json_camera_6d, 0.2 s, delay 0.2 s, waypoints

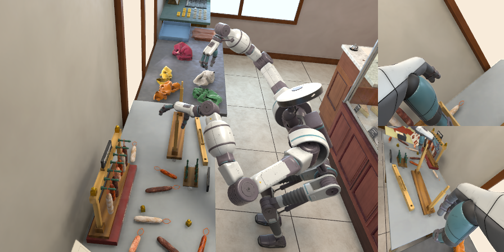R 135 -418 2118, -8 78 62, -74 38 -56, 37, tips 22 29 153, 30 87 155, 6 86 154. L -91 -40 1731, -51 57 65, 80 59 12, 119, tips 21 13 152, 30 -130 154, 5 -130 155. Base. Camera 1332, 8 -78 -62
{"right": {"position": [0.135, -0.418, 2.118], "rotation": [0.674, 0.503, -0.542, -0.735, 0.378, -0.563], "gripper": 0.037, "thumb": [0.022, 0.029, 0.153], "index": [0.030, 0.087, 0.155], "middle": [0.006, 0.086, 0.154]}, "left": {"position": [-0.091, -0.040, 1.731], "rotation": [0.312, -0.578, 0.754, 0.800, 0.588, 0.121], "gripper": 0.119, "thumb": [0.021, 0.013, 0.152], "index": [0.030, -0.130, 0.154], "middle": [0.005, -0.130, 0.155]}, "base": [0.000, 0.000, 0.000]}

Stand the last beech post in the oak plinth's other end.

{"right": {"position": [0.136, -0.418, 2.118], "rotation": [0.670, 0.507, -0.542, -0.738, 0.378, -0.559], "gripper": 0.037, "thumb": [0.021, 0.029, 0.153], "index": [0.030, 0.087, 0.155], "middle": [0.006, 0.086, 0.154]}, "left": {"position": [-0.092, -0.020, 1.746], "rotation": [0.314, -0.577, 0.754, 0.798, 0.590, 0.120], "gripper": 0.119, "thumb": [0.021, 0.014, 0.152], "index": [0.030, -0.129, 0.154], "middle": [0.005, -0.130, 0.154]}, "base": [0.000, 0.000, 0.000]}
